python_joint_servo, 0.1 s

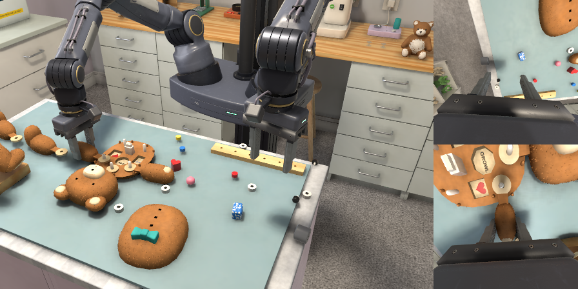R joints 4 56 18 68 -38 66 -65, 598 -161 38, -1 0 -100, 100 0 -1, 40. L joints 5 35 -8 64 -15 77 -15, 558 360 184, 0 0 -100, -11 -99 0, 63. Torso joints 523. Base. Camera 1127 583 625, -71 -43 -56, -52 85 0
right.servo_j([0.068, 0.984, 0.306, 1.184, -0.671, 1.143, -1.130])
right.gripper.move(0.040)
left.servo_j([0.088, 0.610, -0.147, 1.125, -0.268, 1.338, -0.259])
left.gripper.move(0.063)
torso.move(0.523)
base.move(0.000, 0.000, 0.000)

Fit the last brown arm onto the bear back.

right.servo_j([0.069, 0.991, 0.303, 1.187, -0.674, 1.132, -1.128])
right.gripper.move(0.030)
